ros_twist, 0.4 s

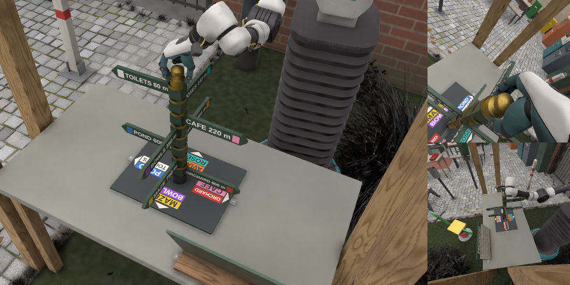R 597 -412 459, 0 0 -100, -4 -100 0, 35, tips 13 21 124, 24 71 125, 6 71 125, -10 41 57, -22 41 52. Base. Camera 1460 -90 1187, -66 -16 -73, -28 96 4

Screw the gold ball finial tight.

twist: {linear: {x: 0.001, y: -0.001, z: 0.000}, angular: {x: 0.00, y: 0.00, z: -0.62}}
gripper: {position: 0.020}
thumb: {thumb_x: 0.003, thumb_y: 0.001, thumb_z: 0.000}
index: {index_x: 0.000, index_y: 0.000, index_z: 0.000}
middle: {middle_x: 0.000, middle_y: 0.000, middle_z: 0.000}
ring: {ring_x: 0.000, ring_y: 0.000, ring_z: 0.000}
little: {little_x: -0.002, little_y: 0.004, little_z: -0.004}
cmd_vel: {linear: {x: 0.000, y: 0.000}, angular: {z: 0.000}}
